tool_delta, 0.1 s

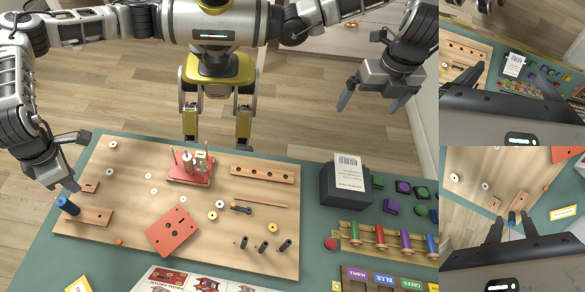R -345 556 259, 0 100 0, 56 0 -83, 38. L 347 471 407, 0 100 0, 100 0 -6, 110. Base. Camera 742, 0 84 54, 100 0 0

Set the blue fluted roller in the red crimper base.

R452489506500500485500 L500500500500500500500 B500500500
